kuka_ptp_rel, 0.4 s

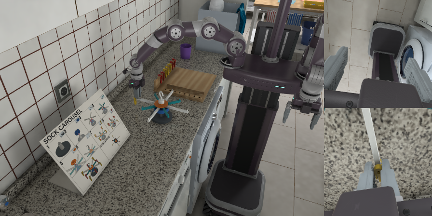R joints 70 61 21 55 1 43 -157, 241 -670 110, 1 0 -100, 100 -6 1, 14. L joints -6 14 17 117 0 32 6, 383 156 280, 0 0 -100, 0 -100 0, 94. Torso joints 919. Base. Camera 1375 -45 971, -74 -31 -59, -39 92 0

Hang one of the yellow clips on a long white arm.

R: PTP_REL {A1 0.02, A2 -0.20, A3 0.08, A4 0.18, A5 -0.07, A6 0.01, A7 0.02}
R: GRIP(28.7)
